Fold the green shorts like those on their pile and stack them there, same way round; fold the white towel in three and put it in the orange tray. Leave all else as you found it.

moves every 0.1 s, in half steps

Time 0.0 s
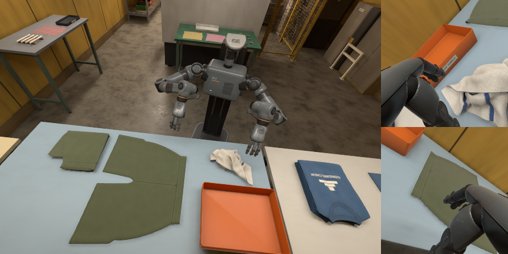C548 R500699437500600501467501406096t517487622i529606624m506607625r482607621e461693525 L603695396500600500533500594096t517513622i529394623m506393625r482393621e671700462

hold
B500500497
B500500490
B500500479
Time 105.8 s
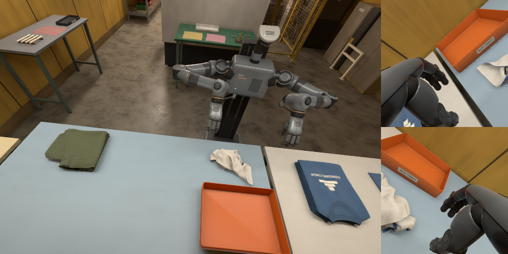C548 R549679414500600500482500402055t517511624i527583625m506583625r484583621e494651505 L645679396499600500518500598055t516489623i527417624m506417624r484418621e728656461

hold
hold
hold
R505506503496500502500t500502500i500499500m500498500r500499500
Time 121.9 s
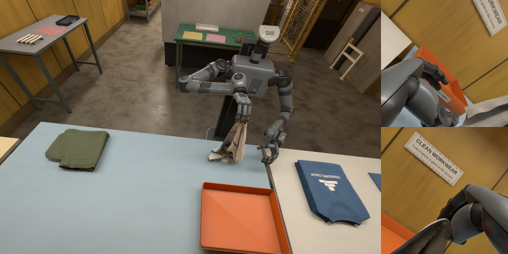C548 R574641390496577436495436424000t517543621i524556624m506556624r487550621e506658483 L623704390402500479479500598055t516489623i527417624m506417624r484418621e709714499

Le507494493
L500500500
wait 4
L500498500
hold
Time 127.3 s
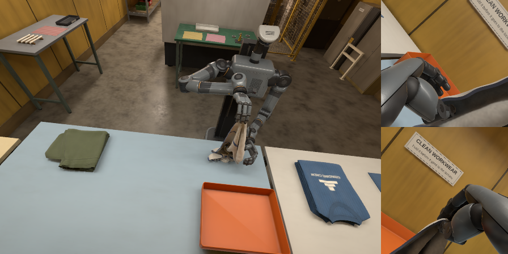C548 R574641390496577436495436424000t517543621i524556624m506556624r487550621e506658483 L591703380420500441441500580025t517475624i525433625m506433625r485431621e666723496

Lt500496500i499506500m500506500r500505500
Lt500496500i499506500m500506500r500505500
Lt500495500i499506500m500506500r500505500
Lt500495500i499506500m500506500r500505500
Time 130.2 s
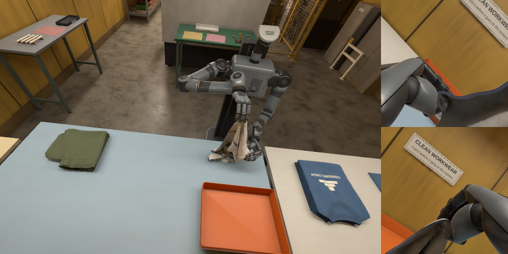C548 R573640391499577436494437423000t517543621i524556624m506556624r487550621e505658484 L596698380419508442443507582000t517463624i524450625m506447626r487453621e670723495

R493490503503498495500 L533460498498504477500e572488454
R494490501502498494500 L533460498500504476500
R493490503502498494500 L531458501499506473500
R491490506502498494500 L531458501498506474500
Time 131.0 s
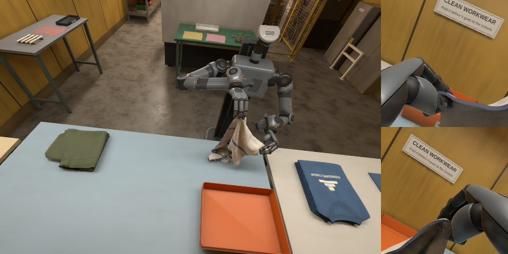C548 R571636392508579440491440420000t517543621i524556624m506556624r487550621e503657486 L610681380423537448456529585000t517463624i524450625m506447626r487453621e697712476

R491490503502498494500 L526456501498506474500
R492490504502498494500 L525454502498504474500
R492490504502498494500 L522454503500504476500
R492490504503498495500e494490508 L521452502500506476500e539444464
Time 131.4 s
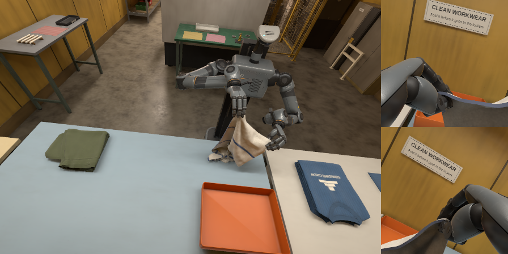C548 R569634393512580441489442419000t517543621i524556624m506556624r487550621e502657488 L615672380430551450466537586000t517462624i524450625m506447626r487453621e706703469

R492490504503500495500e494490508 L521450502498506474500e539440464
R492488504502500494500 L521448505498504474500
R492490504502498494500 L518446505498504474500
R492492504502498494500 L516446506498506474500
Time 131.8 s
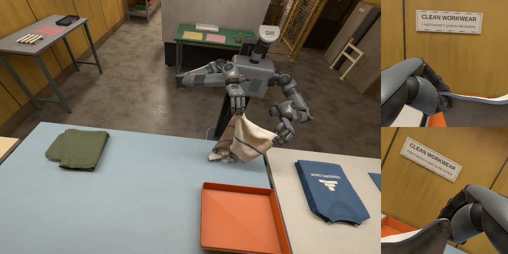C548 R567632394516580442488444418000t517543621i524556624m506556624r487550621e501655489 L620662381439563452477544587000t517462624i524450625m506447626r487453621e712690461

R493490503502498494500 L514446504498506474500
R493490503503498495500 L511446505498506474500e515436471
R492490504503498495500 L508446506498504474500
R492490504502498494500 L507444507498504474500
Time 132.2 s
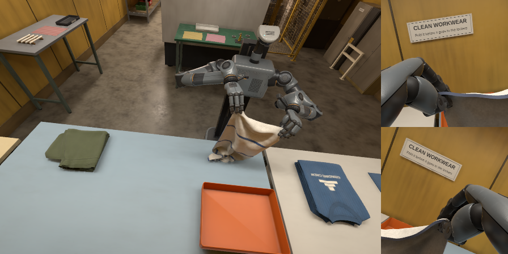C548 R566630395520580444487446417000t517543621i524556624m506556624r487550621e500655491 L622650382450573453489549587000t516462624i524450625m506447626r487453621e716677455

R492490504502498494500 L507444507500506476500
R492490504502498494500 L507444507500506476500
R492490504503498495500 L504444508498504474500
R492492504503500495500 L504444508498504474500
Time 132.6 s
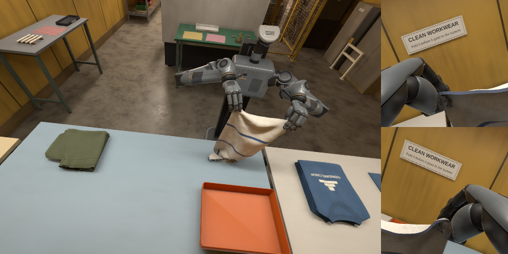C548 R565628396525580446486448416000t517543621i524556624m506556624r487550621e500655492 L624639383463580454502551586000t516461624i524450625m506447626r487453621e715666450

R492490504502500494500 L503444507500506476500e493438481
R493492503501498496500 L502448508498506477500e491444484
R495492504502498497500 L502454508499504480500
R496494502502500497500 L498466506500502486500
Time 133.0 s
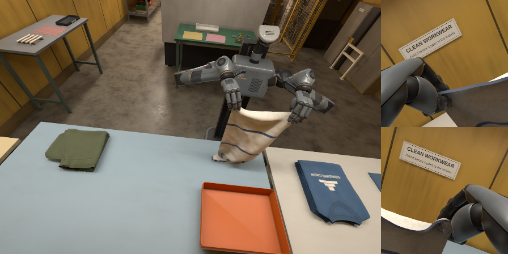C548 R563626396528580447484450415000t517543621i524556624m506556624r487550621e499654493 L625628385475585454513550586000t516461624i524450625m506447626r487453621e713654446

R499496502 L499476504499502490500
R500498500
hold
L500500500
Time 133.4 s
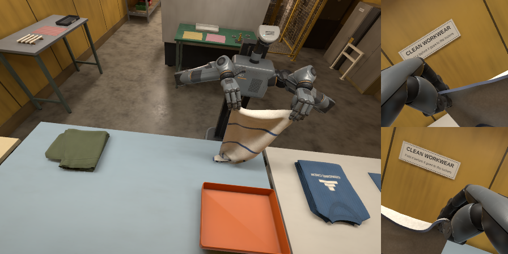C548 R563626396528580447484450415000t517543621i524556624m506556624r487550621e499654493 L625626385477586454516550585000t516461624i524450625m506447626r487453621e711651445

L500498500
hold
hold
hold
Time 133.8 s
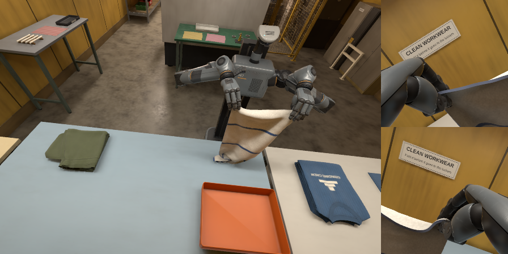C548 R563626396528580447484450415000t517543621i524556624m506556624r487550621e499654493 L625626385477586454516550585000t516461624i524450625m506447626r487453621e711651445

hold
hold
hold
hold
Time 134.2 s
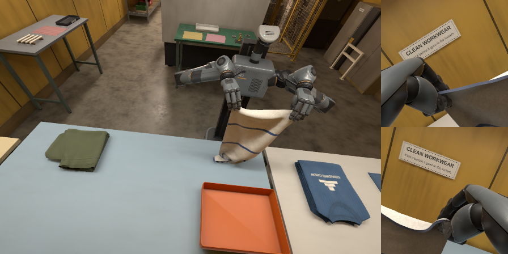C548 R563626396528580447484450415000t517543621i524556624m506556624r487550621e499654493 L625626385477586454516550585000t516461624i524450625m506447626r487453621e711651445

hold
hold
hold
hold
hold
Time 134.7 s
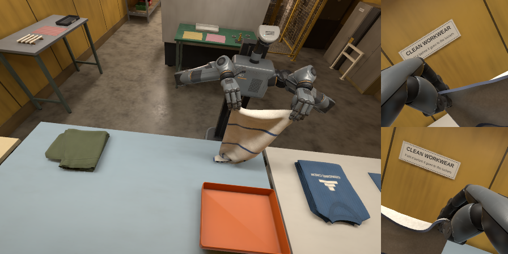C548 R563626396528580447484450415000t517543621i524556624m506556624r487550621e499654493 L625626385477586454516550585000t516461624i524450625m506447626r487453621e711651445

R500498500 L500498500
R500490500e498490503 L500490500e500490500
R499480502e498478503 L500480500e502478501
R499468502e499470502 L501468503e500470500
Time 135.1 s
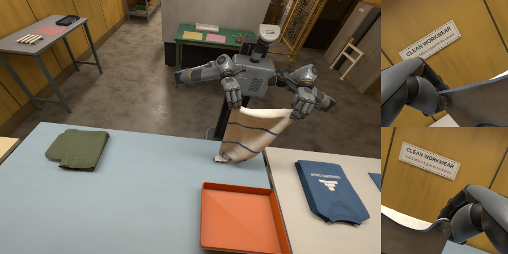C548 R563624396528580447484450415000t517543621i524556624m506556624r487550621e499652493 L625624385477586454516550585000t516461624i524450625m506447626r487453621e711649445

R501458503e501464498 L501458503e498464499
R502450501e501456498 L502450501e498454499
R500450500e500454500 L500450500e498452499
R500452500e500454500 L500452500e498452499
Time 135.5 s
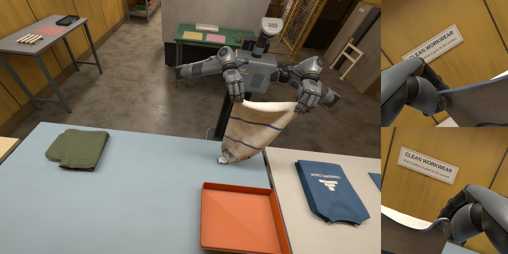C548 R563614396528580447484450415000t517543621i524556624m506556624r487550621e499642492 L625614385477586454516550585000t516461624i524450625m506447626r487453621e711639445

R500454500e499456502 L500454500e500454500
R500456500e499456502 L502456501e502456501
R500456500e499458502 L502456501e500456500
R502454501e500456500 L500454500e498456499
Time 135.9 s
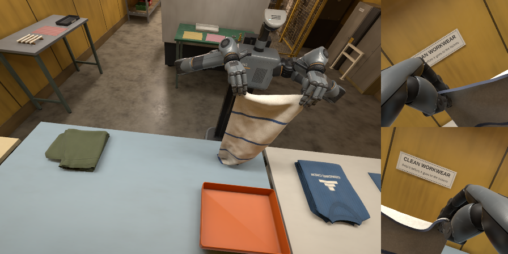C548 R563604396528580447484450415000t517543621i524556624m506556624r487550621e499632492 L625604385477586454516550585000t516461624i524450625m506447626r487453621e711630445

R501452503e499456502 L500452500e498454499
R499456502e499456502 L499456502e500456500
R500460500e499460502 L499460502e502460501
R500464500e499464502 L500464500e502462501
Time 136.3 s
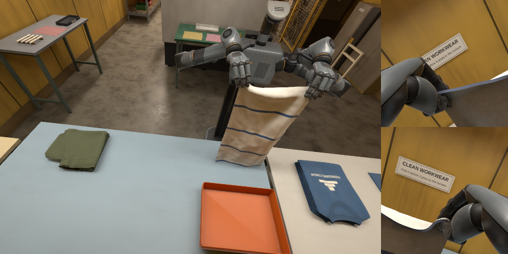C548 R563594396528580447484450415000t517543621i524556624m506556624r487550621e499623492 L624594385477586454516550585000t516461624i524450625m506447626r487453621e711620445

R500462500e500466500 L502462501e500464500
R500462500e500464500 L502462501e500464500
R502462501e499464502 L500462500e500462500
R501462503e499464502 L500464500e500462500
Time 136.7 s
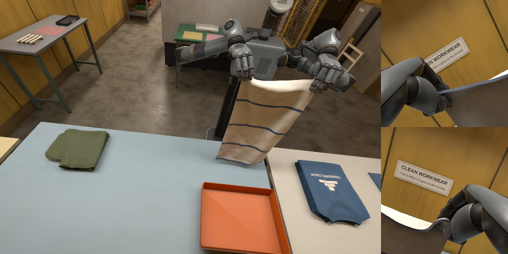C548 R563586396528580447484450415000t517543621i524556624m506556624r487550621e499615492 L625586385477586454516550585000t516461624i524450625m506447626r487453621e711612445

R499464502e499464502 L499464502e500464500
R500468500e499468502 L499466502e499466502
R500466500e499466502 L500466500e499464502
R500470500e498464506 L502470501e505464503
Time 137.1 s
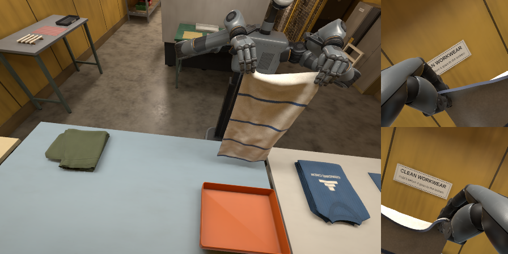C548 R563579396528580447484450415000t517543621i524556624m506556624r487550621e499607492 L625579385477586454516550585000t516461624i524450625m506447626r487453621e711604445

R502480501e497476505 L502480501e504476505
Rt505530483
R500498500
hold
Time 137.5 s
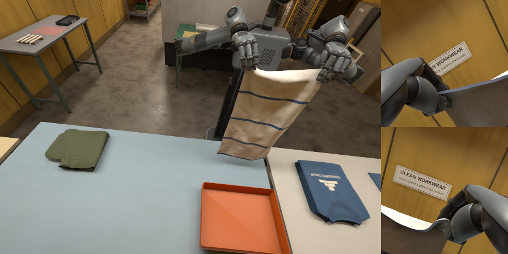C548 R563576397528580447484450415000t517543621i524556624m506556624r487550621e499604493 L625576385477586454516550585000t516461624i524450625m506447626r487453621e711601445

hold
hold
hold
hold
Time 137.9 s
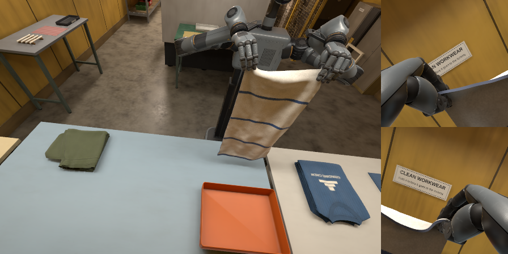C548 R563576396528580447484450415000t517543621i524556624m506556624r487550621e499604493 L625576385477586454516550585000t516461624i524450625m506447626r487453621e711601445

hold
hold
hold
hold
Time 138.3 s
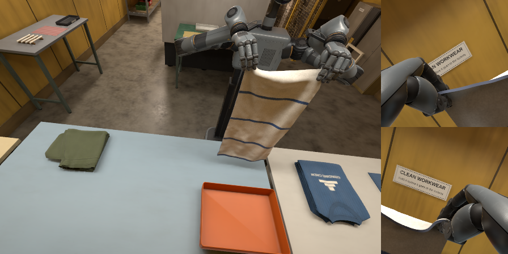C548 R563576396528580447484450415000t517543621i524556624m506556624r487550621e499604493 L625576385477586454516550585000t516461624i524450625m506447626r487453621e711601445

hold
hold
hold
hold
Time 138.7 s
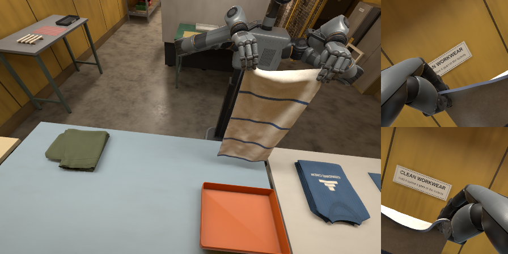C548 R563576396528580447484450415000t517543621i524556624m506556624r487550621e499604493 L625576385477586454516550585000t516461624i524450625m506447626r487453621e711601445

hold
hold
hold
hold
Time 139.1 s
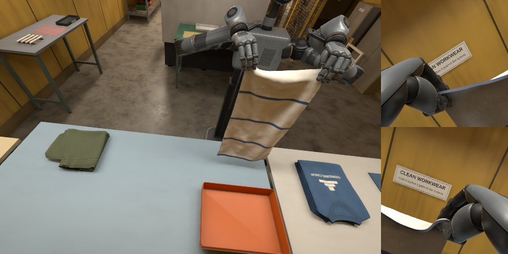C548 R563576396528580447484450415000t517543621i524556624m506556624r487550621e499604493 L625576385477586454516550585000t516461624i524450625m506447626r487453621e711601445

hold
Rm500489495
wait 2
Ri498478490 B500500498
B500500489
